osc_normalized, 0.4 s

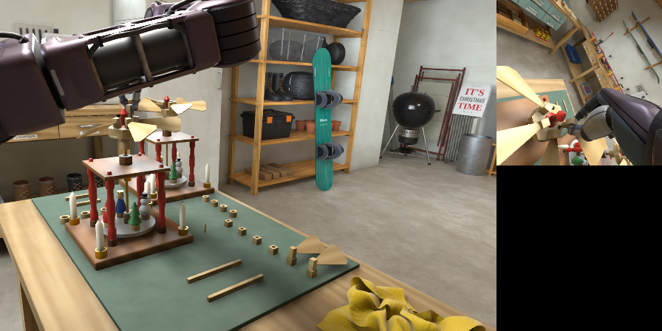R 480 -59 321, 22 5 -97, 2 100 5, 1, tips 13 30 105, 14 49 106, 6 37 55, -8 35 49, -18 34 44. Base. Camera -209 -584 422, 91 32 -26, 34 -94 6

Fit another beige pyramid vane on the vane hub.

[0.010, 0.000, -0.025, 0.000, 0.000, 0.000, 1.00, 0.000, 0.000, 0.000, 0.000, 0.000, 0.000, 0.000, 0.000, 0.000, 0.000, 0.000, 0.000, 0.000, 0.000, 0.000, 0.000, 0.000, 0.000]
